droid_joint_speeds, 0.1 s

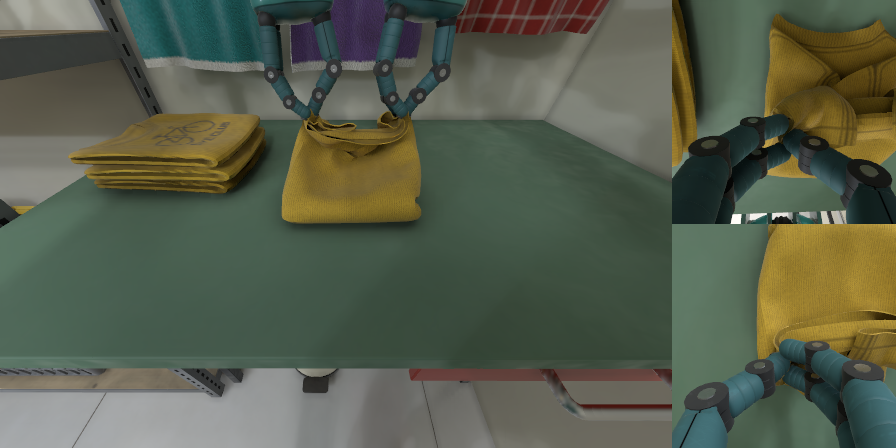R joints 94 37 -77 65 103 -91 -44, 526 -92 961, -17 6 -98, -2 100 6, 0, tips 0 -4 146, 12 5 146, -12 5 147. L joints 97 30 -80 60 -73 89 -41, 524 40 960, -17 -7 -98, 1 -100 7, 0, tips 0 8 145, 12 -5 147, -12 -1 146. Torso joints 484. Base. Head 0 42. Camera 192 0 1047, 74 0 -67, 0 -100 0

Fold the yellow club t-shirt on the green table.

[-0.02, -0.03, -0.01, -0.09, -0.02, 0.01, -0.07, 1.00, 0.000, 0.000, 0.000, 0.000, 0.000, 0.000, 0.000, 0.000, 0.000, 0.00, -0.05, -0.01, -0.11, -0.01, 0.01, -0.06, 1.00, 0.000, 0.000, 0.000, 0.000, 0.000, 0.000, 0.000, 0.000, 0.000, 0.000, 0.000, 0.000, 0.00, 0.00, 0.00]
